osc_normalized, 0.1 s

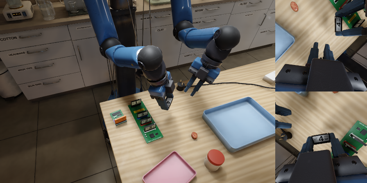R 571 -73 947, 7 35 -93, 63 -74 -23, 47. L 580 23 976, -5 -35 -94, -83 -51 23, 18. Camera 942 -363 1445, -65 29 -70, 41 91 0

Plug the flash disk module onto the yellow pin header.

[-0.036, -0.022, 0.024, 0.073, -0.028, 0.072, 0.23, -0.005, -0.034, 0.005, -0.038, 0.078, 0.068, 0.62]
